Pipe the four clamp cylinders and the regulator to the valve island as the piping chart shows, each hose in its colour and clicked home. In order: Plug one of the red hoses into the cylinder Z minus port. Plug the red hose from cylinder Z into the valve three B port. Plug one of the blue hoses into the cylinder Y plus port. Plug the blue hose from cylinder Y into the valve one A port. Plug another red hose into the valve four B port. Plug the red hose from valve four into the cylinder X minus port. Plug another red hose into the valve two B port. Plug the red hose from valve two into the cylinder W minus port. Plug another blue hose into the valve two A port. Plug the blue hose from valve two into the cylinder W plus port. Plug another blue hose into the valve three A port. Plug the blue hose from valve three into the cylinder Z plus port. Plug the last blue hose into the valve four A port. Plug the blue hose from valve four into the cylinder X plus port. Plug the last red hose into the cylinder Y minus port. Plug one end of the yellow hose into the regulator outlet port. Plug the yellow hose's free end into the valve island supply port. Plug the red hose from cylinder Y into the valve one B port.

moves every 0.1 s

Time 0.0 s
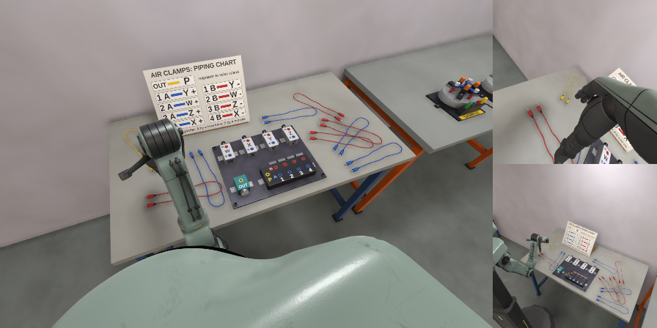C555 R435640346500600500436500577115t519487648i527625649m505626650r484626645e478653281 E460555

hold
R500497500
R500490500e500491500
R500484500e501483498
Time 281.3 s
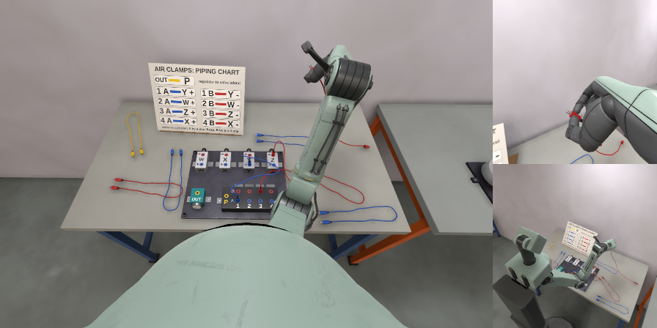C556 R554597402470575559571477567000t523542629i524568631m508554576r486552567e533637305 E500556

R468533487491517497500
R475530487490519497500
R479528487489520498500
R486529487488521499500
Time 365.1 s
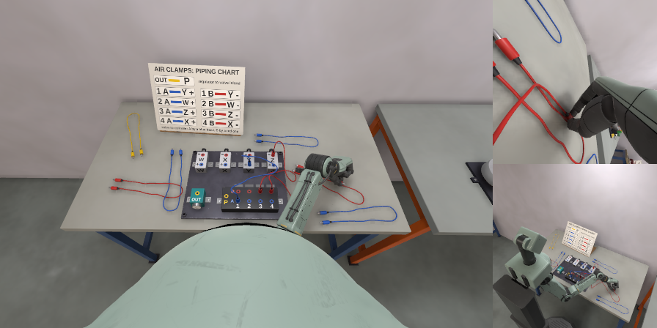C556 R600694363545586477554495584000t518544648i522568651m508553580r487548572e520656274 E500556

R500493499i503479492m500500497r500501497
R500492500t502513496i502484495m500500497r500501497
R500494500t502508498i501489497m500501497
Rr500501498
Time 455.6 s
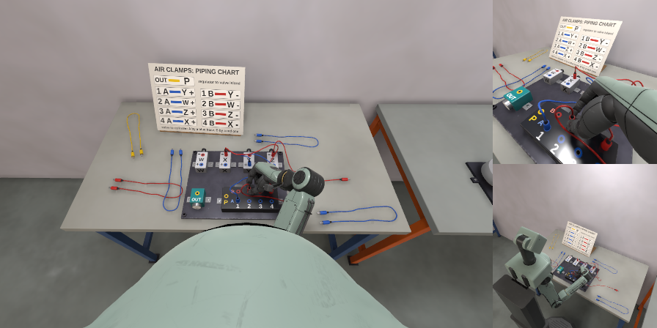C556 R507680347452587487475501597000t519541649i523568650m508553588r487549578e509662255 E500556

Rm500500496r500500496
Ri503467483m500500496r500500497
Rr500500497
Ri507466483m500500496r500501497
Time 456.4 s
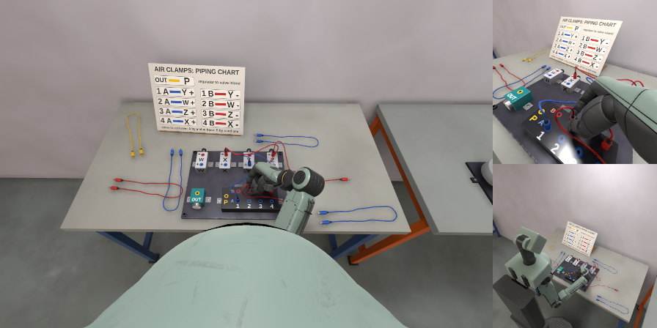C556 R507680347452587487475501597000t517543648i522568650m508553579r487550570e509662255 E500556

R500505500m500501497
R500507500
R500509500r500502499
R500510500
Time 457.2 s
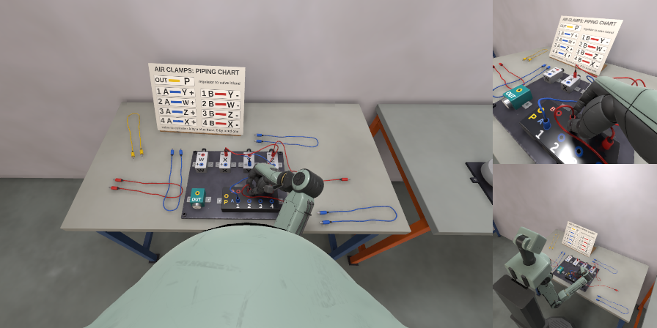C556 R507682347452587487475500597000t518543648i522568650m508554576r487552568e508662254 E500556

hold
R500503500t505531487i506469485m500499501r500499501
R500499500t504516494i503485493m500498505r500498505
R500499501t502499499i499503499m500498510r500497510
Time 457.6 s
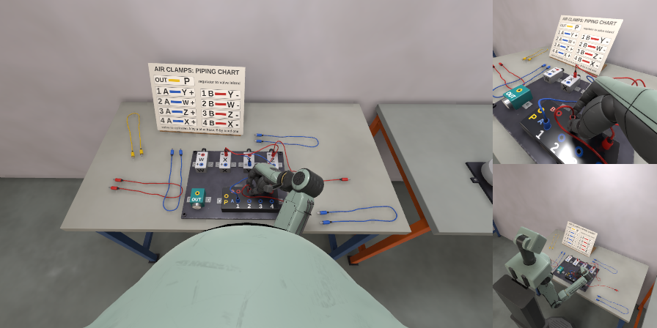C556 R507681346452587487475501597000t518542648i522569650m508553578r487550570e509662254 E500556

R500499501t502492501i498509500m500499511r500499508
R501497500t502491501i498510500m500500509r500499507
R502495500t502492501i499509501m500501508r500499504
R505490502t500497500i499503500
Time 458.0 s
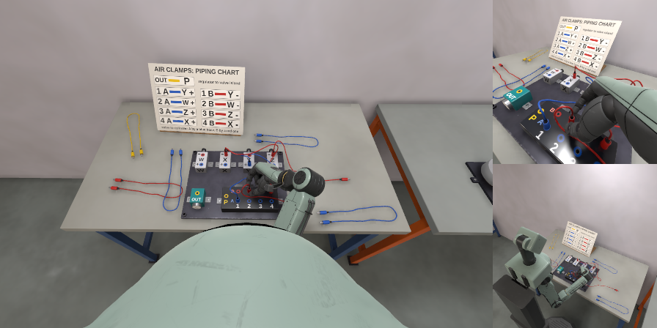C556 R507680347452587487475501597012t520534649i520578650m508552588r487549579e509662255 E500556

R507484503t500501500m499501505
R510476503i500499500m499501502
R512469503t500501500i500499500m500500499
R511468503m500499497
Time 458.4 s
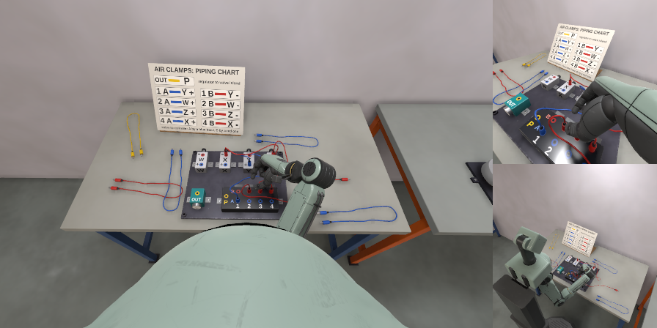C556 R512670348452587487475500597012t520535649i520579650m508553592r487548580e513660260 E500556

R510471503m500499497
R507478502
R504486501
R502493500
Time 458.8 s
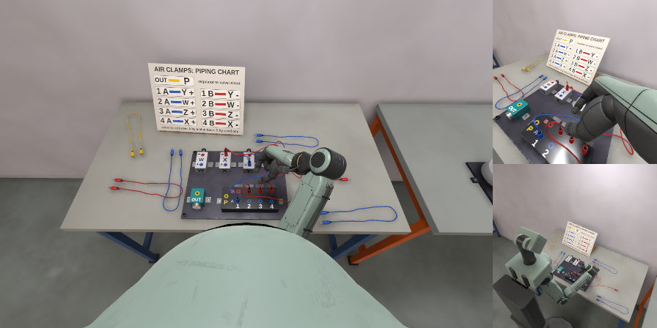C556 R515659349452587487475501597011t520534649i521578650m508552590r487548580e517659266 E500556

hold
hold
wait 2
R506501501501501498500t500503499i500498499
R512501502501501496500t500507499i501494499m500500498r500500498
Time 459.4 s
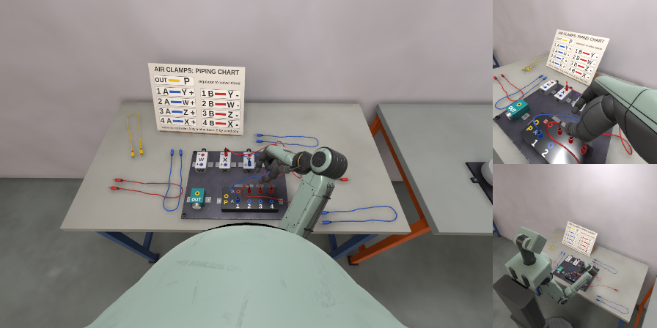C556 R516659349453587488475500597011t520535649i521577650m508552590r487548580e517659267 E500556

R521501502502502493500t500502500i500498500m500500499r500500499
R531502503503503489500t500506499i501494499m500500498r500500498
R541501504504504486500t499496501i499503501m500500501r500500501
R549499505504504484500
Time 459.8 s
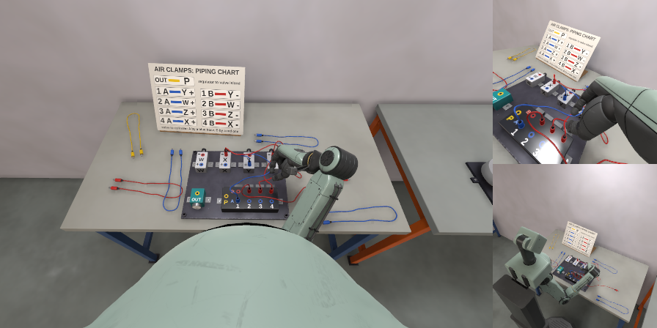C556 R530660351466594493480500598003t520540648i521572649m508552588r487548578e520658268 E500556

R553497506503504484500
R555496506503504485500t500498500
R556495506503504486500
R556494506502504486500
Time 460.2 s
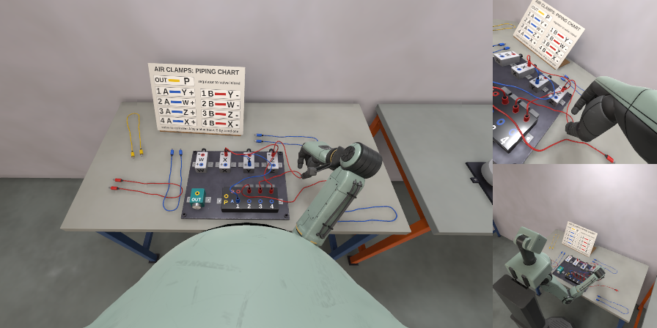C556 R556659353488599500486499599010t519535649i521576650m508552589r487548580e528655273 E500556

R556495507502504486500
R555498507502503487500
R554502506502504487500
R552505506502504486500
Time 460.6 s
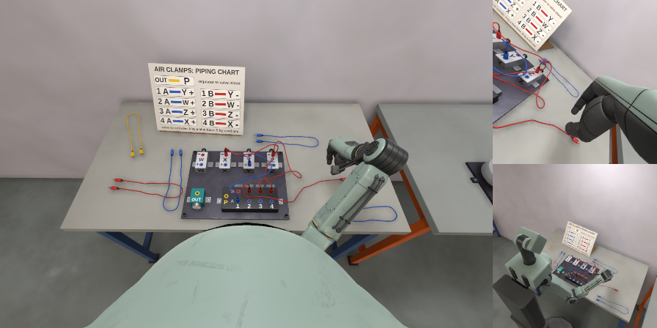C556 R578658356504600502490498599010t519535649i521576650m508552589r487548580e536651276 E500556

R546509506501503487500
R539513505501503489500
R530517504502503491500
R523520503501502492500
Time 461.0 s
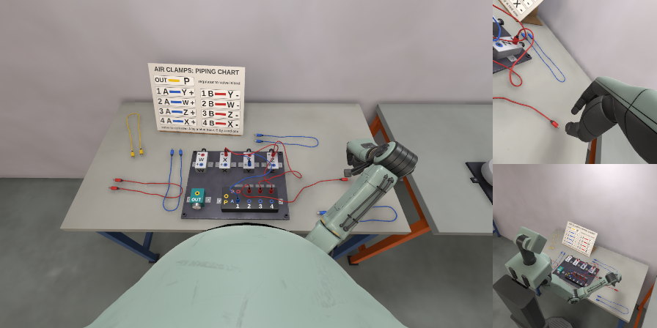C556 R600663359522597503495498600010t519535649i521576650m508552589r487548580e539650277 E500556

R517523502501501494500
R513523502501501496500
R509521502501501497500
R507517501500501497500
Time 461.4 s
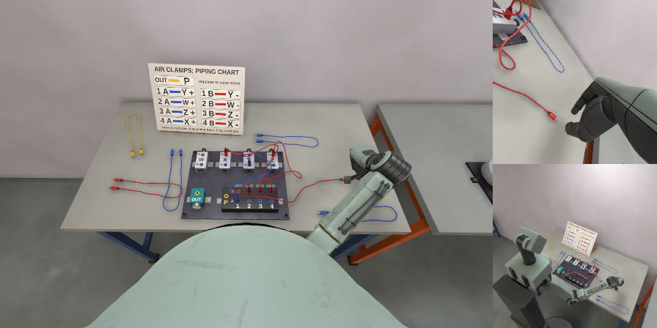C556 R607673360528596503497497600010t519535649i521576650m508552589r487548580e537651275 E500556

R505512500
R503507500501500498500
R501503500
R500501500500500500500
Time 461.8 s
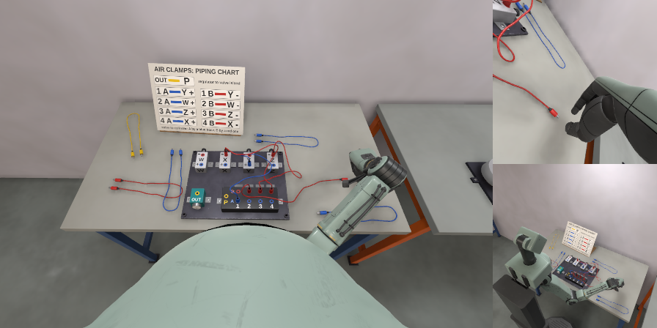C556 R608677360531595504497497600010t519535649i521576650m508552589r487548580e536652274 E500556

hold
hold
hold
R498502501500500497500
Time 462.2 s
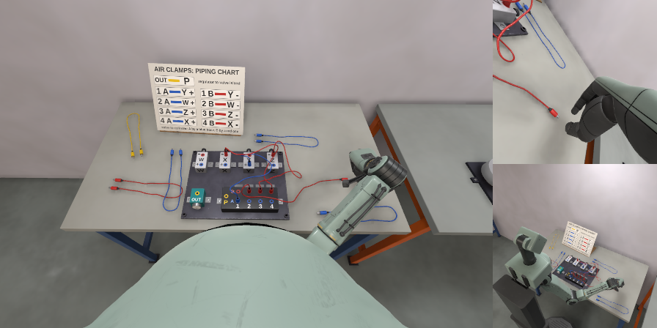C556 R609677360531595503497497600010t519535649i521576650m508552589r487548580e537652274 E500556

R497505502500500493500
R494509504500501488500
R492514506501501483500
R491519507501501478500
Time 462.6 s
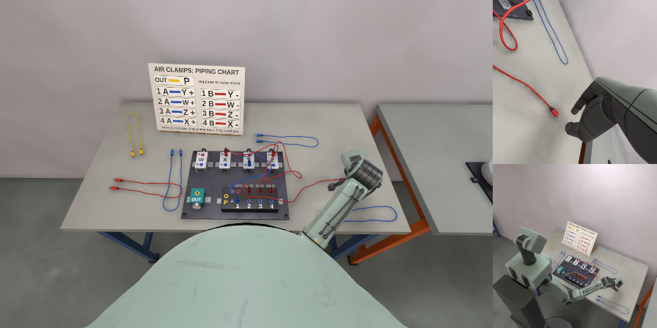C556 R607681362550586503498497600010t519535649i521576650m508552589r487548580e529655271 E500556

R490521507500502475500
R490522507500502475500
R491521506501501476500
R493521505501500480500
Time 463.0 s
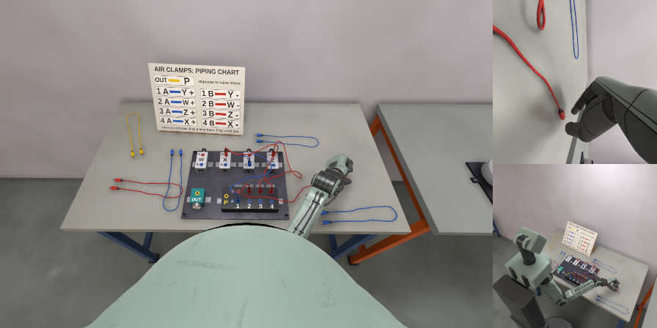C556 R604690365577563502500497600010t519535649i521576650m508552589r487548580e517660263 E500556

R494519504500500484500
R496516502500500489500
R498513501500499493500
R499510500500499496500
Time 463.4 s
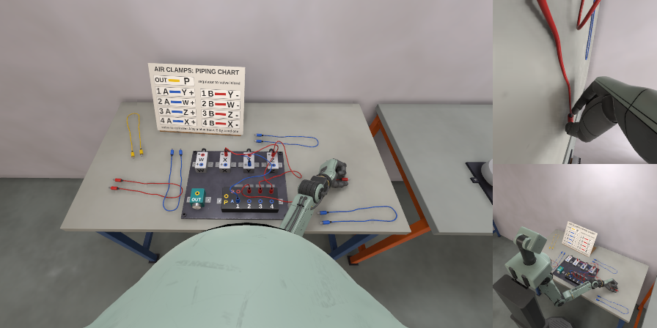C556 R604696366586551502499498600010t519535649i521576650m508552589r487548580e513660260 E500556

R499506500
R499504500500500499500
hold
Rt501501500
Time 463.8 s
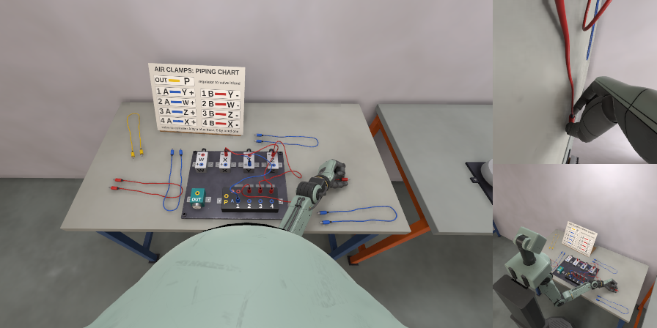C556 R603696366587549502499497600010t518535649i521576650m508552589r487548580e513660261 E500556

Rt502501500
Rt501503500i500498500
Rt501506500i501494500
R500503500
Rt501505500i501493500
Rt501505500i501492499
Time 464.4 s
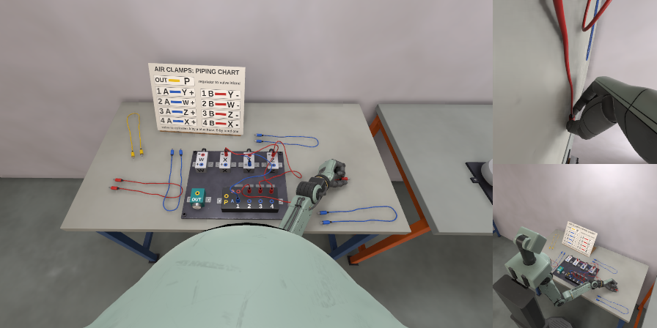C556 R603696366587549502499497600003t519540649i521574651m508552589r487548580e513660260 E500556

Ri501491499
Rt500502500i501490499
Rt501507498i502488497m500500499r500500499
Rt502514495i503482493m500500496r500500497
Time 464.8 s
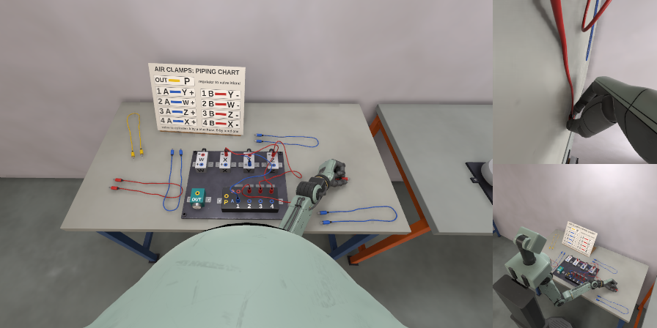C556 R603696366587549503499497600001t519542649i521571652m508552589r487548580e513661260 E500556

Rt503521492i505476490r500500496
Ri504477490m500500496
Rt502520493i504475491m500500496r500500497
R500505498m500500496r500500497
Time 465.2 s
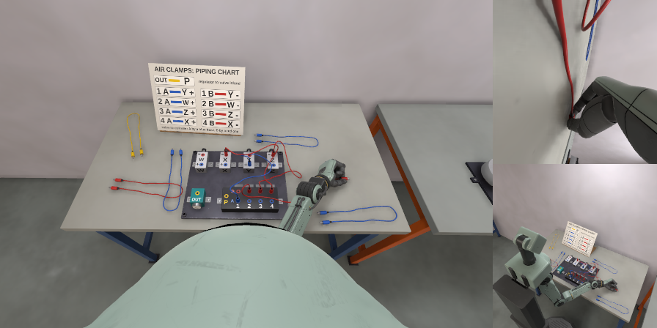C556 R603696366587549503499497600000t519544648i521570651m508552584r487548575e513661260 E500556

R500499499m500500496r500500497
R500494499m500500496r500501497
R501486500t502517494i504479492r500501497
R500480500t502511497i503485495m500500497r500501497
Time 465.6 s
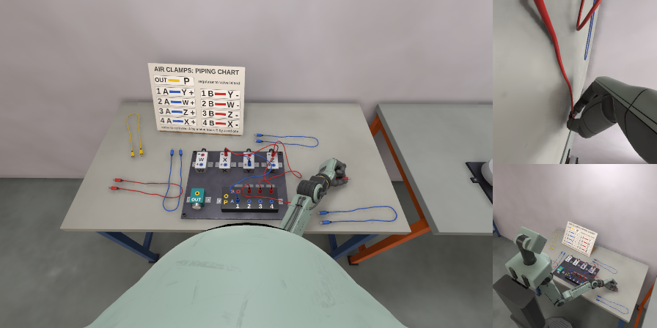C556 R603693366587549502499498600000t519543648i521570651m508553579r487549571e512661260 E500556

R500481500t501509498i502487496m500501497r500501497
R500488500t501510497i501488496
R500494500m500501498r500501498
Rr500502499
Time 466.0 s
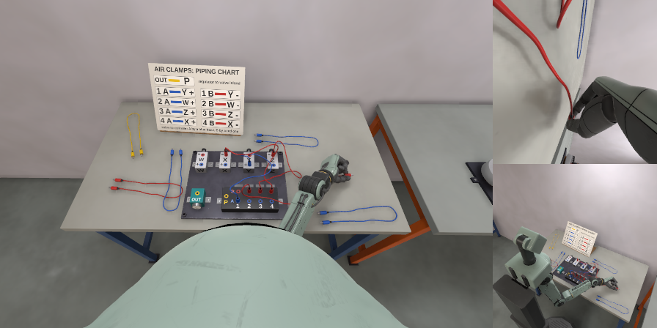C556 R603687366587550502499497600001t519542649i521569651m508554576r487550568e513660260 E500556

hold
hold
R499498500
R498495499
R496492498
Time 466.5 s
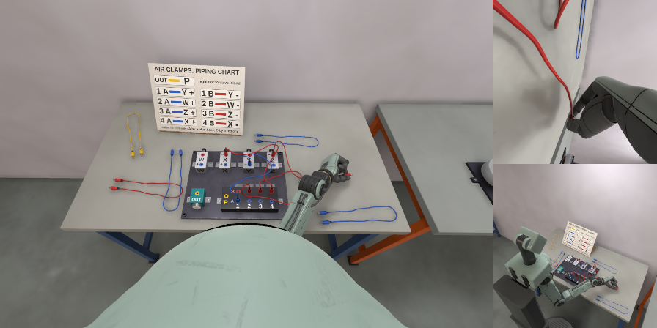C556 R603686365587550502499498600001t519542649i521569651m508554576r487552568e512661260 E500556

R495488498501501500500
R493483498
R491480497
R488477497501501500500
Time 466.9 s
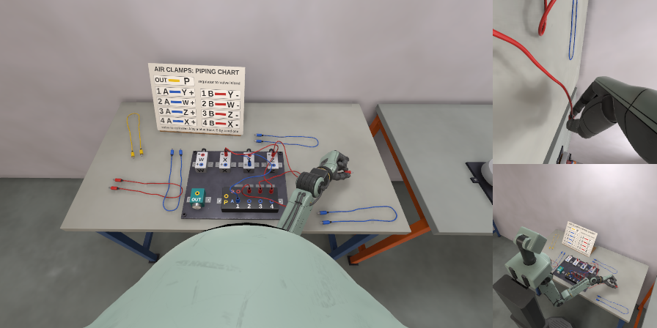C556 R600680365587550502500496600001t519542649i521569651m508554576r487552568e511661259 E500556

R486473497502501500500
R485470497502501500500t502513496i502488496
R483469498502502500500t502515495i502486495
R482468499502502500500t503517495i503484494
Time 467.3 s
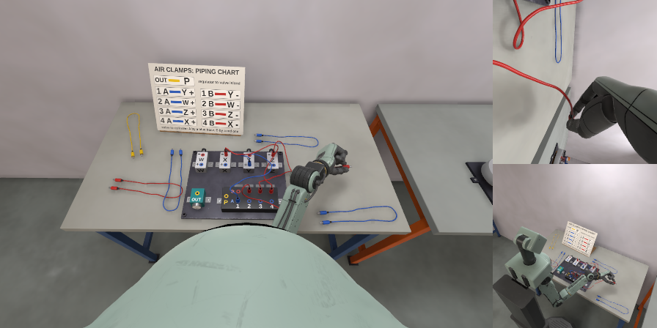C556 R594668363587550502501494600000t519542649i521569651m508554576r487552568e510661257 E500556

R481468500502502500500t502518494i503481493
R480467501502502499500t503520493i504479492
R479466501503503499500t503522492i504477491
R479466502503503499500
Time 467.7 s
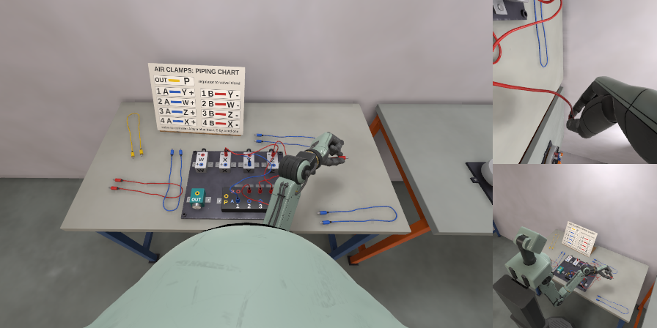C556 R585653363587549502504490599000t520543649i522569651m508554576r487552568e509661259 E500556

R478466502503503499500
R478466502503503499500t503521493
R478466502503503499500
R478466502503503499500
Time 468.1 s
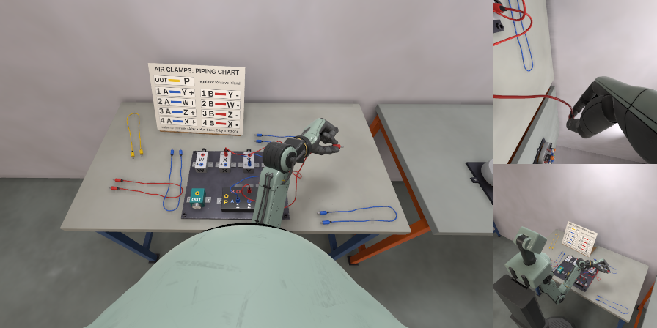C556 R575638364588548500508485599000t520543649i521569651m508554576r487552568e508660265 E500556

R478466502503503499500
R478466502503503500500
R477466503503502500500
R476468503503502499500
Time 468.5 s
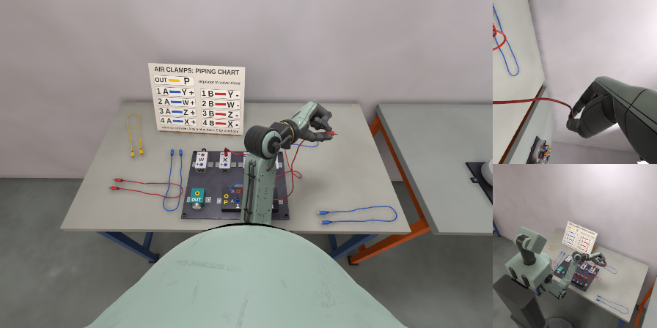C556 R564621364588547500512479597000t520543649i521569651m508554576r487552568e506658274 E500556

R475470503502502499500
R473471504502502499500
R471472505503502499500
R470475505
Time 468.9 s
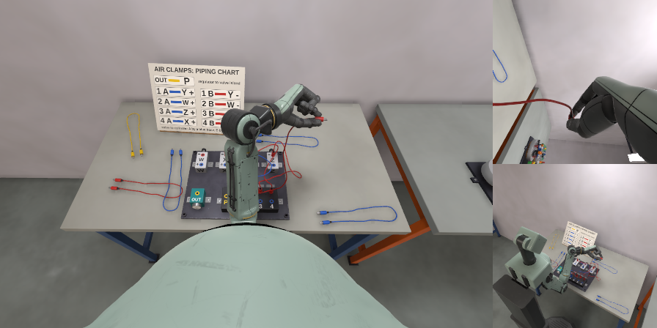C556 R551608366589546499514475596000t520543649i521569651m508554576r487552568e501654285 E500556

R469476505502501500500
R467477506502500500500
R466479507502500499500
R466480507502500499500t502518494i503481493r500500499
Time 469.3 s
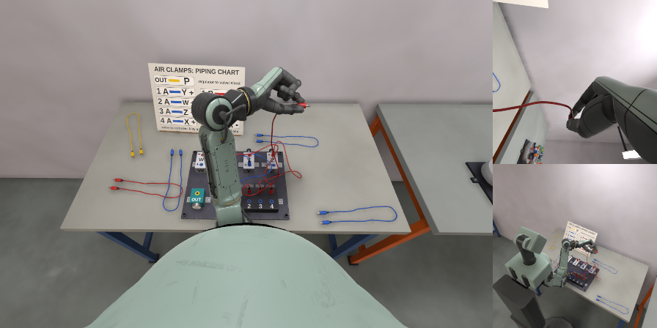C556 R537598368589545500514471595000t520543649i521569651m508554576r487552568e493649293 E500556

R466480507502500500500t502516495i503483494
R466482506502500501500t501511497i502489497
R466487506502499501500
R466491506502497502500
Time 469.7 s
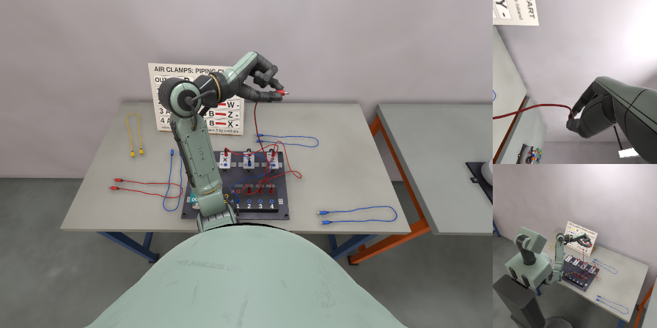C556 R521590371589545503513468594000t520543649i522570651m508554576r487552567e483644299 E500556

R466496505501496503500
R467502505501495504500
R467507505502494505500
R466511505501493506500
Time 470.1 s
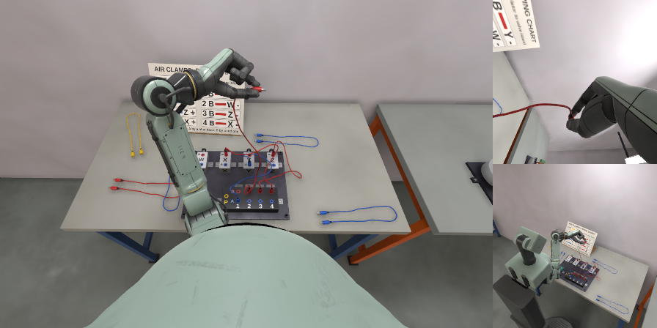C556 R508590374586550509509467594000t520543649i522570651m508554576r487552567e476642299 E500556

R466515505501492507500
R467517504501492507500
R468519504500491508500
R469520503500491509500t502513496i502486495
